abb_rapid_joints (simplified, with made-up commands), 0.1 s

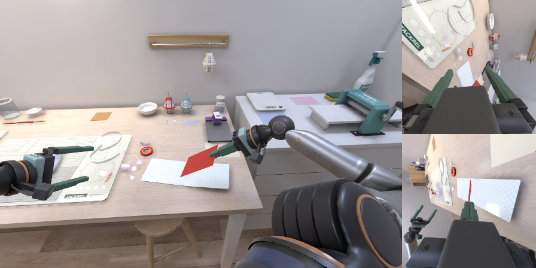R joints 125 130 -121 122 -80 56 -127, 350 -420 121, 69 37 -62, -56 -28 -78, 0. L joints 87 16 -93 71 109 -33 65, 580 -107 164, 29 -77 -57, 20 -54 82, 80. Torso joints 266. Camera 97 -65 540, 53 -60 -61, -75 -66 0
T_ROB_R: MoveAbsJ [125.3,130.1,-120.7,122.4,-80.4,56.4,-127.4], v10, fine, tool0;
T_ROB_R: g_MoveTo 0.0;
T_ROB_L: MoveAbsJ [86.9,15.5,-92.5,71.3,108.9,-33.4,64.6], v10, fine, tool0;
T_ROB_L: g_MoveTo 79.9;
Set_torso [265.9];

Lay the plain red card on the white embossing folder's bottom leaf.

T_ROB_R: MoveAbsJ [128.0,133.7,-122.3,114.6,-70.9,60.9,-145.6], v400, fine, tool0;
T_ROB_L: MoveAbsJ [86.9,15.5,-92.6,71.3,108.9,-33.3,64.6], v10, fine, tool0;
